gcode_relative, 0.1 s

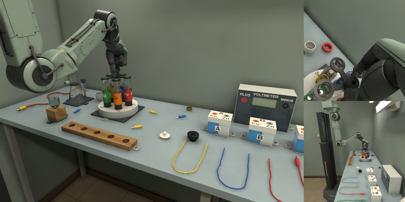R 519 79 203, -1 -1 -100, 92 39 -1, 12, tips 19 34 148, 21 76 150, 8 54 76, -13 52 67. Base. Camera -175 -584 427, 78 51 -37, 55 -84 -1

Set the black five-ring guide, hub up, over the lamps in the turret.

G91 G1 X0.5 Y0.0 Z-6.6 A0.0 B0.0 C0.0 S0.0
